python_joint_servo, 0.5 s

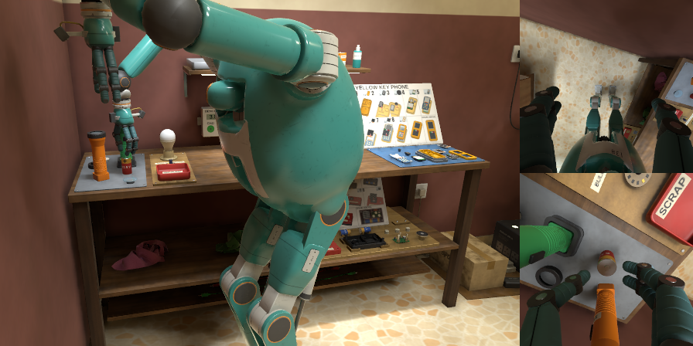R joints 69 113 -90 115 95 -48 -90, 307 -509 813, 1 0 -100, -31 95 0, 45, tips 0 -32 145, 12 31 146, -12 31 146. L joints 113 39 -59 93 -77 106 -8, 440 11 1089, 0 0 -100, 0 -100 0, 126, tips 0 75 145, 12 -74 147, -12 -74 147. Torso joints 447. Base. Camera 592 979 1221, -46 -83 -32, -88 48 2
right.servo_j([1.199, 1.969, -1.566, 2.015, 1.651, -0.844, -1.577])
right.gripper.move(0.045)
right.move_thumb(0.000, -0.032, 0.145)
right.move_index(0.012, 0.031, 0.146)
right.move_middle(-0.012, 0.031, 0.146)
left.servo_j([1.976, 0.685, -1.037, 1.623, -1.352, 1.856, -0.143])
left.gripper.move(0.126)
left.move_thumb(0.000, 0.075, 0.145)
left.move_index(0.012, -0.074, 0.147)
left.move_middle(-0.012, -0.074, 0.147)
torso.move(0.447)
base.move(0.000, 0.000, 0.000)

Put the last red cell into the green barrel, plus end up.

right.servo_j([1.180, 1.949, -1.577, 2.006, 1.627, -0.809, -1.561])
right.move_thumb(0.000, -0.031, 0.145)
right.move_middle(-0.012, 0.030, 0.146)
left.servo_j([1.976, 0.684, -1.037, 1.621, -1.352, 1.856, -0.143])
